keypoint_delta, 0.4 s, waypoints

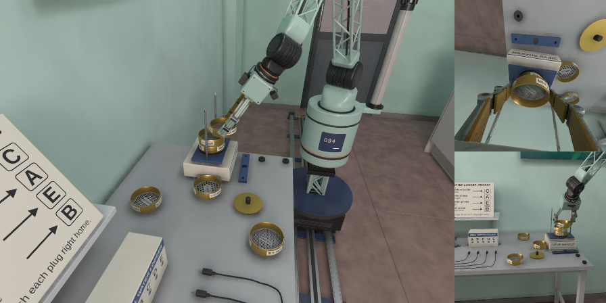R -2 491 932, -54 83 11, -18 0 -98, 105. Base. Camera 701, 0 55 83, 100 0 0

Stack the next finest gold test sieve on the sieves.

R492500503497499485504498511 B501500500
